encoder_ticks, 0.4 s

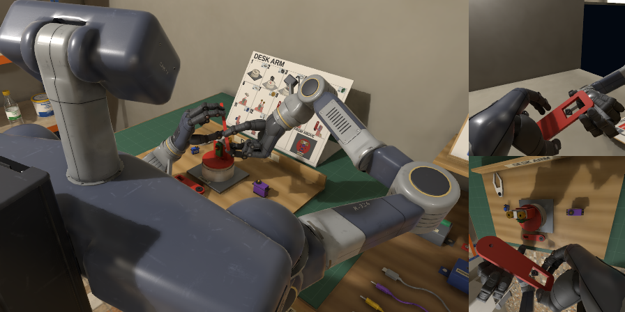R joints 36 99 -78 81 136 -80 101, 443 8 222, -48 86 -16, 27 -3 -96, 32, tips 15 24 124, 23 71 125, 6 70 125, -10 43 56, -22 42 51. L joints 52 30 -67 96 -12 47 48, 494 57 237, 58 -79 19, 28 -3 -96, 53, tips 15 -13 124, 24 -81 125, 7 -81 125, -10 -40 66, -21 -39 60. Torso joints 458. Base. Camera -221 -310 657, 76 35 -55, 43 -90 3
2459,3178,1155,2968,3600,1138,3199,32,15,24,124,23,71,125,6,70,125,-10,43,56,-22,42,51,2640,2390,1289,3137,1914,2588,2592,53,15,-13,124,24,-81,125,7,-81,125,-10,-40,66,-21,-39,60,458,0,0,2048

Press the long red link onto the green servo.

2459,3178,1156,2969,3600,1139,3199,17,16,41,120,23,63,123,6,62,122,-10,43,56,-21,42,51,2640,2390,1289,3137,1914,2588,2592,37,15,-21,124,24,-72,125,7,-72,125,-10,-40,66,-21,-39,60,458,0,0,2048
